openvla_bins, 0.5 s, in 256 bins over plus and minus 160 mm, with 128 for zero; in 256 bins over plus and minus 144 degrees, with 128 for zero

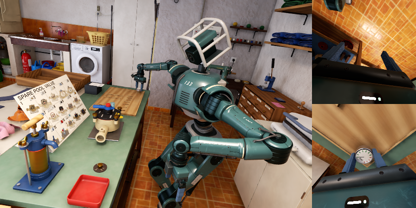R -158 -141 1769, -12 92 38, -79 -33 52, 48. L 69 330 759, -12 92 38, 27 40 -88, 110. Base. Camera 1437, 12 -92 -38

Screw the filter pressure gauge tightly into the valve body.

131 88 100 128 126 127 86 128 128 128 128 128 128 255 128 128 128
